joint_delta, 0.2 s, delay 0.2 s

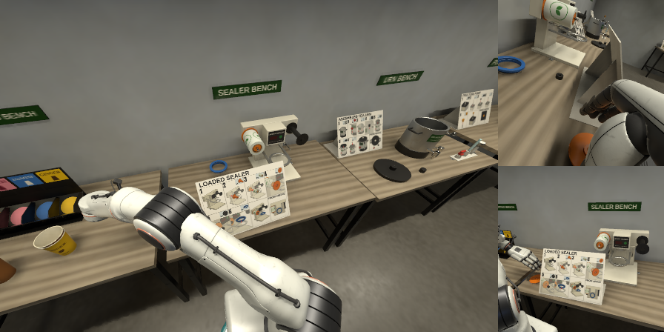R joints -54 56 65 -72 109 123, 569 397 110, 30 -11 -95, 3 -99 12, 135, tips 21 -13 176, 29 140 179, 5 147 178, -18 147 172, -39 143 148. Torso joints 556. Base. Camera 23 142 829, 72 -16 -67, -21 -98 0

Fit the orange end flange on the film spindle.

R484537499538561725501t500500500i500507497m500500500r500499500l500502499 B500500500
